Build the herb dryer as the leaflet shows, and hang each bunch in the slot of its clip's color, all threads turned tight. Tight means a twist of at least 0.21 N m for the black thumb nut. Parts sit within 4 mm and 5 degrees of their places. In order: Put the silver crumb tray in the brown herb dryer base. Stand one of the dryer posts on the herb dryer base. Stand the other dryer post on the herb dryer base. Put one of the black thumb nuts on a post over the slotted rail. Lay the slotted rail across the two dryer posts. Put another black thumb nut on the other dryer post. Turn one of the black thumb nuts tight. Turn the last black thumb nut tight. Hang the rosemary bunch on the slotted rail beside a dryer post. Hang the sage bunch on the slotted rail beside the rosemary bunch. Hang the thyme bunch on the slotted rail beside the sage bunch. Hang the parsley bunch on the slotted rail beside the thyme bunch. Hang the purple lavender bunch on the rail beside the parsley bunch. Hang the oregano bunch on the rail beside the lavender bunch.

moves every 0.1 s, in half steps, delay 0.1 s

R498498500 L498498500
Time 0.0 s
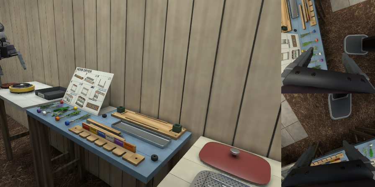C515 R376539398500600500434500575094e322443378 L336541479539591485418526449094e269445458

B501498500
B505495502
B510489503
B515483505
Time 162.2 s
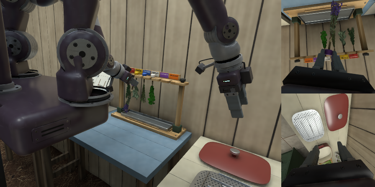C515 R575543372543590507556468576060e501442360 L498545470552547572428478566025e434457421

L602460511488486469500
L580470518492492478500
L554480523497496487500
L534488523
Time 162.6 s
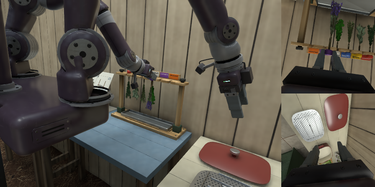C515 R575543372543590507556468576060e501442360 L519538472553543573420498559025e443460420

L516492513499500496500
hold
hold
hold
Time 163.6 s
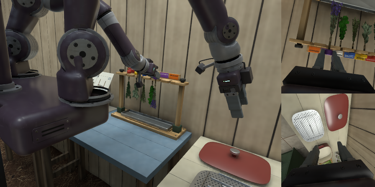C515 R575543372543590507556468576060e501442360 L522537475553542573419500559025e445462422

L505498507
L513498517
L519498524
L525498530498500500500
L522498533
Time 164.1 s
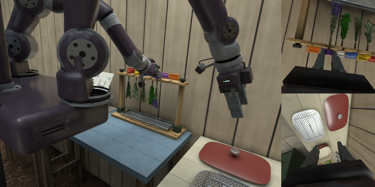C515 R575543372543590507556468576060e501442360 L525537478553542573419500559025e447464424

L518498530
L514496523500502500500
L509498516
L504502509
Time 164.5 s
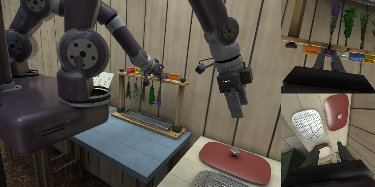C515 R575543372543590507556468576060e501442360 L530537485553543573419500559025e449466427

L501504504500500500515
hold
hold
hold
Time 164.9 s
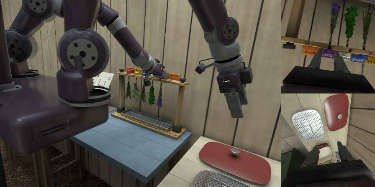C515 R575543372543590507556468576060e501442360 L531538486553543573419500559040e450468428

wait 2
L490496490
L481492476
L466492465500500498500
L453498462497498495500
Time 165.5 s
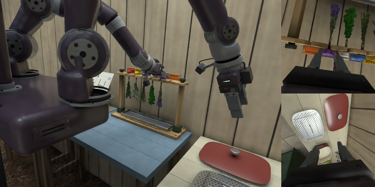C515 R575543372543590507556468576060e501442360 L530538484553543573419500559040e449466427

L435512466489492492500
L420528473481486484500
L402544482470478476500
L388556487462472468500
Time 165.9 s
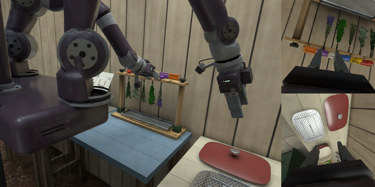C515 R575543372543590507556468576060e501442360 L517540477553545572417510555040e442462423

L382560490457466462500
Re500498500 L379560493453460460508e442508502
L382558498451458459500
L386554499451454459500e455506511
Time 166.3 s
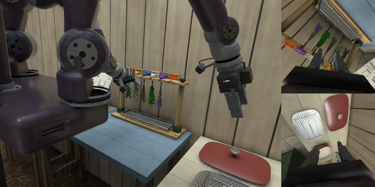C515 R575543372543590507556468576060e502441360 L493553475549554568415546525048e431462424

Re502500500 L390550500451452459500e477494522
L393550503451450461500
L395548503452448464500
L396544501454446464500
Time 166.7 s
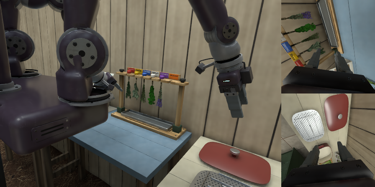C515 R575543372543590507556468576060e502441360 L470564475545564562433570476048e423462427

L396540501456444464500
L397540503458444467500
L397538503460442467500
L397538503459440469500
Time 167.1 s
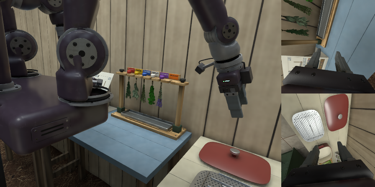C515 R575543372543590507556468576060e502441360 L448573476539573556470567432048e412464431

L394536507461438470500
L392536508461436472500
L388536510462436474500
L383536511464436476500
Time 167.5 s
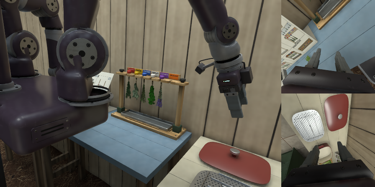C515 R575543372543590507556468576060e502441360 L425582478533581548520544412048e402467439

L377538513468434479500
L374538515469436481500
L382538519475444485500
L392536521480452490500
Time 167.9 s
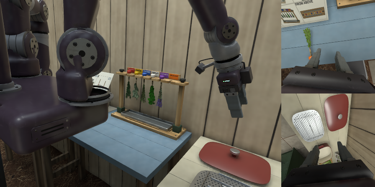C515 R575543372543590507556468576060e502441360 L399590481527587540565514425048e384470452

L414536521485464493500
L439534520491476496500
L464532517494486499500
L483528515498492502500
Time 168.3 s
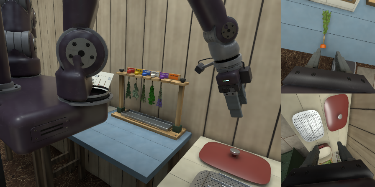C515 R575543372543590507556468576060e502441360 L381598485524590536583500445048e369477459

L494516511
hold
hold
hold
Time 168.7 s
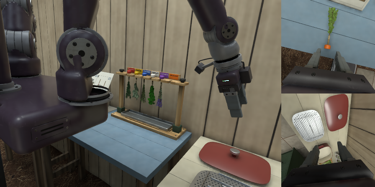C515 R575543372543590507556468576060e502441360 L379602487522591536585500448048e368481462

hold
hold
L500500500
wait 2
L500498498
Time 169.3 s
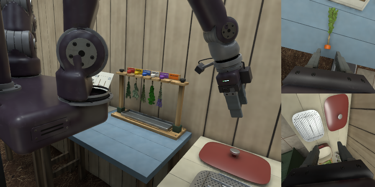C515 R575543372543590507556468576060e502441360 L379602487522591536585500448048e368481462

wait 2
L499510504e499510514
L500522510e498522522
L503532515e498532528
L505538515500500502500e502536531
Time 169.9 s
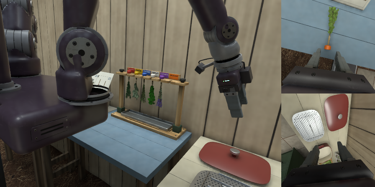C515 R575543372543590507556468576060e502441360 L379605488522591536585500448048e367483464

L508534512e505534527
L506524509500500500500
L503512505
hold
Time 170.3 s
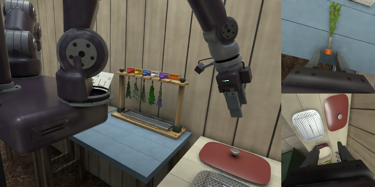C515 R575543372543590507556468576060e502442360 L380612491521591535585500448048e368490470

hold
L498498498500500500471
hold
L500498498
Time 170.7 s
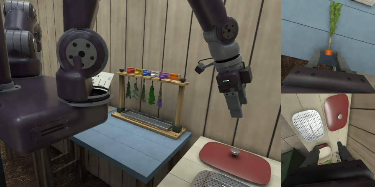C515 R575543372543590507556468576060e502442360 L380613491522591535585500448039e368491470

hold
hold
L500498498500500500493
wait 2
L498484500
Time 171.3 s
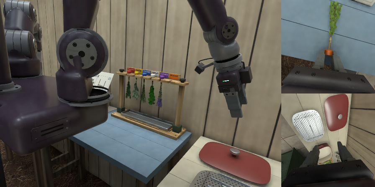C515 R575543372543590507556468576060e502442360 L381612491521591535585500448025e368490470

L498466500
Re500502500 L504444501e504446499
Re500504500 L515426499502504500500e512428500
L537410499507518504500
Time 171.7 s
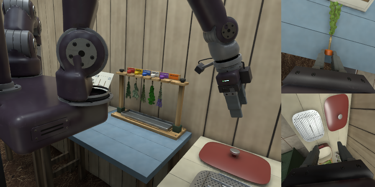C515 R575543372543590507556468576060e501442360 L381603491521591535585501447025e369484469

L564404499515532507500
L588408498520544510500
L603416495524552513500
L612426490529558516500
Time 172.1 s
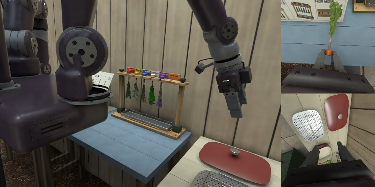C515 R575543372543590507556468576060e501442360 L396584491524588540569514429025e380465464

L617436487533562519500
L617442485534564521500
L615448485536566524500
L612452482538566526500
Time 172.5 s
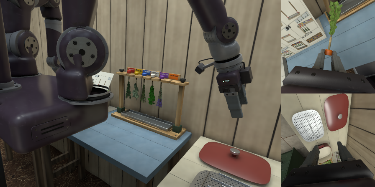C515 R575543372543590507556468576060e501442360 L421570488530582549527542413025e399455452

L610456480539564528500
L608458479541562529500
L606462479541560531500
L605462477542558533500
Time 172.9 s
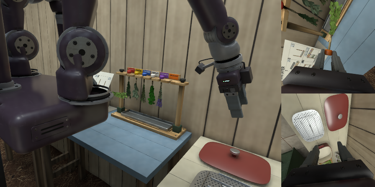C515 R575543372543590507556468576060e501442360 L445561484537574556477566428025e412451440

L607464475544556536500
L608464473546554536500
L608464471546554536500
L608464469545552538500
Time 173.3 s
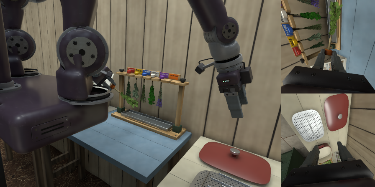C515 R575543372543590507556468576060e501442360 L468554478542564564436571470025e424450431

L609466467547548540500
L614466464549546541500
L618466463549544541500
L620466463545540538500
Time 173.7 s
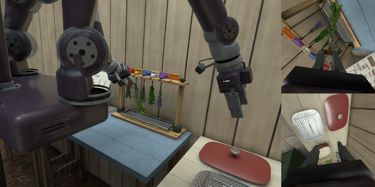C515 R575543372543590507556468576060e501442360 L492547470547554569415549519025e436451423

L621466466543536538500
L618468471540530533500
L612470480535526528500
L595476495526520522500
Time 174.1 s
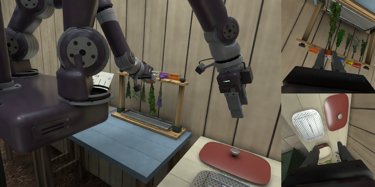C515 R575543372543590507556468576060e501442360 L519540463551545573415515550025e448456416

L574482509517514516500
L549488520511508506500
L530492524
L511496517
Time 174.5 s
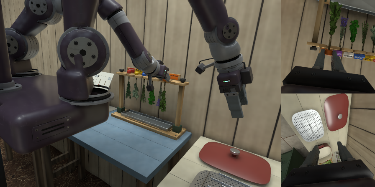C515 R575543372543590507556468576060e501442360 L534537465553541574419499558025e456462416

hold
L496498501500500500500
hold
hold
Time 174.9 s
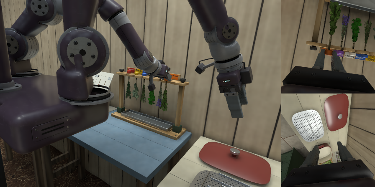C515 R575543372543590507556468576060e501442360 L535537466553541574419500558025e456463417

hold
hold
hold
L494496499
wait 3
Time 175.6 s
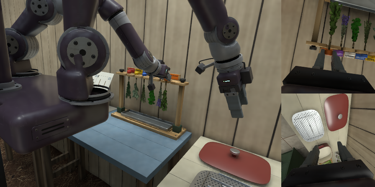C515 R575543372543590507556468576060e501442360 L534537466553541574419500558025e456463417

Re492510498 L504498509e497510504
L510500518
L517500526498500500500
L522498531498502500500
L522500531
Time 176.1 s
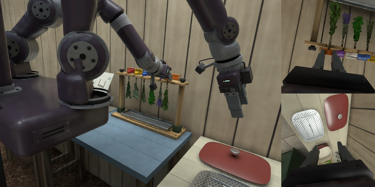C515 R575543372543590507556468576060e500443360 L537537470553542574419500558025e457465419

L519500528
L514498523
L509498518
L504500509
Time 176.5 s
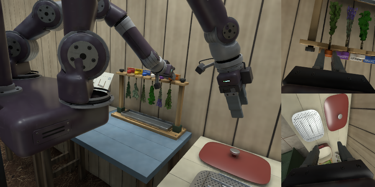C515 R575543372543590507556468576060e500443360 L542538476553542573419500559025e459469423

L499504504500500500515
hold
L498500500
hold
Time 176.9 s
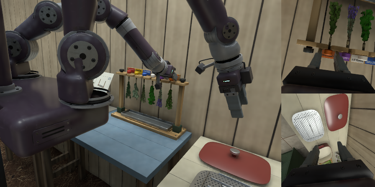C515 R575543372543590507556468576060e500443360 L543539478553542573419500559040e459470424

hold
hold
L490494490
L481490476
L464484458
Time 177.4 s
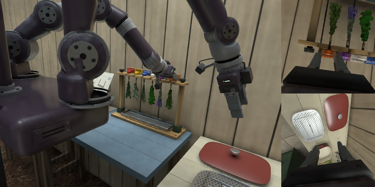C515 R575543372543590507556468576060e500443360 L542538476553542573419500559040e459470423

L446476444500500500530
L425468446
L408466459
L406466481
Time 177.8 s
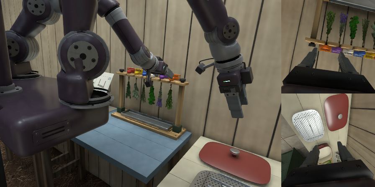C515 R575543372543590507556468576060e500443360 L529533465554542573420500559070e452460418

L414470501
L437480509
L459488510
hold
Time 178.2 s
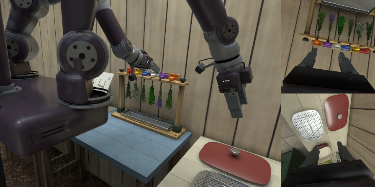C515 R575543372543590507556468576060e500443360 L514528465554542573420500559070e441449416

L494496501
hold
hold
hold
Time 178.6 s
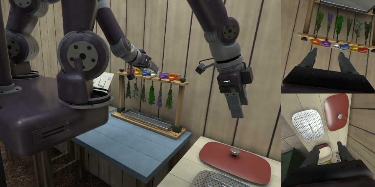C515 R575543372543590507556468576060e500443360 L513527465553542573419500559070e439448417

hold
hold
hold
hold
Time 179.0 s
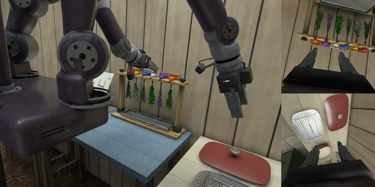C515 R575543372543590507556468576060e500443360 L513527466553542573419500559070e439448417

hold
hold
hold
hold
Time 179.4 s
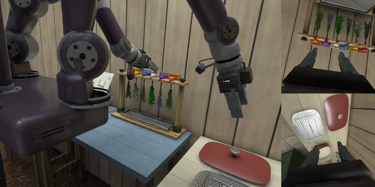C515 R575543372543590507556468576060e500443360 L513527466553542573419500559070e439448417

done
